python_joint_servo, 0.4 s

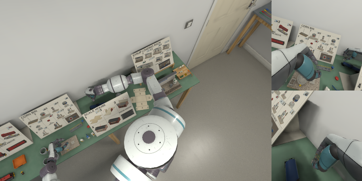R joints 70 40 -77 95 37 -55 60, 769 -100 912, 5 14 -99, 99 10 6, 14, tips 22 34 153, 23 82 155, 8 54 93. L joints 32 77 -35 108 103 -31 24, 615 343 1035, 0 -71 -71, -100 0 1, 13, tips 21 -34 153, 23 -81 154, 9 -54 93. Torso joints 551. Base. Camera -12 120 2392, 28 -33 -90, -81 -59 -4
right.servo_j([1.230, 0.705, -1.338, 1.663, 0.642, -0.952, 1.053])
right.gripper.move(0.014)
right.move_thumb(0.022, 0.034, 0.153)
right.move_index(0.023, 0.082, 0.155)
right.move_middle(0.008, 0.054, 0.093)
left.servo_j([0.553, 1.339, -0.603, 1.891, 1.794, -0.535, 0.415])
left.gripper.move(0.013)
left.move_thumb(0.021, -0.034, 0.153)
left.move_index(0.023, -0.081, 0.154)
left.move_middle(0.009, -0.054, 0.093)
torso.move(0.551)
base.move(0.000, 0.000, 0.000)

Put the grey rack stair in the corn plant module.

right.gripper.move(0.006)
right.move_thumb(0.021, 0.040, 0.153)
right.move_index(0.023, 0.077, 0.155)
left.move_middle(0.009, -0.054, 0.092)
